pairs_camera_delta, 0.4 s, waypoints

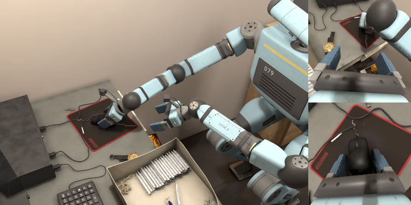R -214 70 1379, -70 43 57, 19 -66 73, 69. L 12 63 1258, -87 23 43, 19 -65 73, 94. Camera 1009, 2 -74 -67

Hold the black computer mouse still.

R: position x=+0 y=-6 z=-4 rotation rx=+0.2 ry=+0.0 rz=-0.1 grip=+25 | L: position x=+0 y=+0 z=+0
